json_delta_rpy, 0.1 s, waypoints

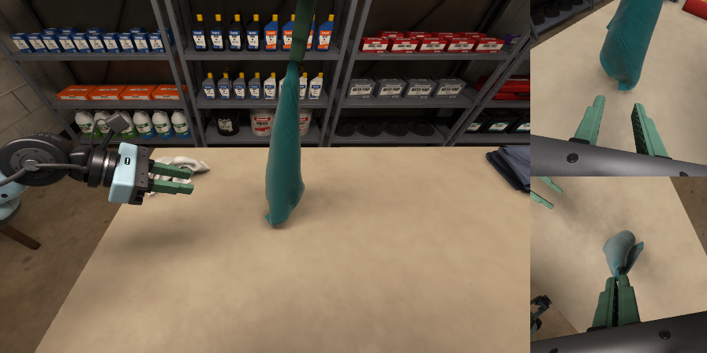R 535 -49 1249, 7 9 -99, 94 -33 4, 3. L 475 166 1023, 29 -78 -56, -94 -35 0, 34. Base. Head 0 46. Camera 184 0 1338, 70 0 -72, 0 -100 0

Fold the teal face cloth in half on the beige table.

{"right": {"position": {"x": 0.0, "y": -1.1, "z": -0.2}, "grip": 0.05}, "left": {"position": {"x": 0.8, "y": 0.9, "z": -0.7}, "rotation": {"roll": 0.1, "pitch": 0.8, "yaw": 0.3}}, "base": {"forward": 0.1, "left": 0.1, "turn_left": 0.0}}
